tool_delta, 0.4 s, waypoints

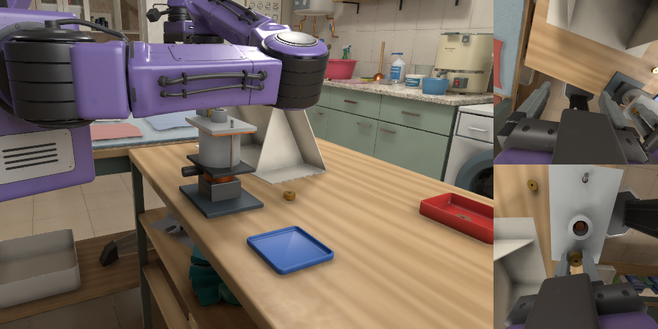R -82 137 809, 0 100 0, -71 0 -70, 26. L -170 69 1006, 0 100 0, 68 0 -74, 94. Base. Camera 328, 1 31 95, 100 -2 0

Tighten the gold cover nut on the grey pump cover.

R500500500500500626475 L500500500 B500500500
